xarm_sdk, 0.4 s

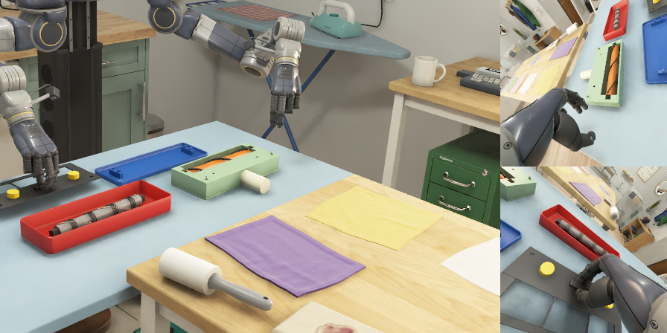R 456 -436 44, 1 1 -100, 100 2 1, 7, tips 14 35 124, 24 57 126, 7 58 125, -10 40 59, -21 40 53. L 578 178 109, 0 0 -100, -68 73 0, 45, tips 15 -17 124, 24 -77 126, 6 -77 125, -10 -40 66, -21 -39 59. Base. Camera 1862 -1254 768, -64 67 -38, 70 71 7
right.set_servo_cartesian([456.1, -436.3, 43.9, 179.2, -0.3, 91.1])
right.set_gripper_position(60)
right.move_thumb(14.1, 35.4, 124.3)
right.move_index(24.0, 56.5, 125.9)
right.move_middle(6.6, 57.9, 124.7)
right.move_ring(-9.7, 40.3, 59.2)
right.move_little(-21.0, 39.6, 53.4)
left.set_servo_cartesian([577.8, 177.9, 109.1, 179.9, 0.2, -137.1])
left.set_gripper_position(402)
left.move_thumb(15.1, -16.7, 124.0)
left.move_index(23.6, -77.2, 125.6)
left.move_middle(6.1, -76.9, 124.8)
left.move_ring(-9.7, -40.2, 66.1)
left.move_little(-21.0, -39.3, 59.2)
base.move(0.0, 0.0, 0.0)

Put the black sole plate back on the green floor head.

right.set_servo_cartesian([473.1, -394.5, 91.5, 179.1, -0.3, 91.7])
right.set_gripper_position(0)
right.move_thumb(16.8, 54.6, 116.7)
right.move_index(21.5, 44.9, 121.4)
right.move_middle(5.5, 49.8, 120.6)
right.move_ring(-10.6, 42.0, 56.7)
right.move_little(-21.1, 40.7, 51.4)
left.set_servo_cartesian([577.7, 178.1, 109.1, 179.9, 0.2, -137.1])
left.set_gripper_position(406)
left.move_thumb(15.2, -16.3, 123.9)
left.move_index(23.6, -77.3, 126.1)
left.move_middle(6.1, -77.7, 125.0)
left.move_ring(-9.3, -40.2, 65.8)
left.move_little(-20.7, -39.4, 59.1)
